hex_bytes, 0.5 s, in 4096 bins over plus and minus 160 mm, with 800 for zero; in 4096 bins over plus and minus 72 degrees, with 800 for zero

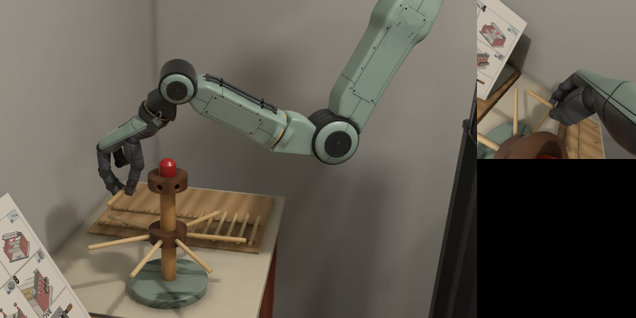R -224 497 1089, 3 100 1, -97 3 25, 4, tips 20 44 148, 31 67 150, 8 68 150, -13 51 68. Camera 712, 1 36 93, 100 -3 0

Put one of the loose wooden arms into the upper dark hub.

D115C65DF7A97EE838FFF800800800800800800800800800800800800
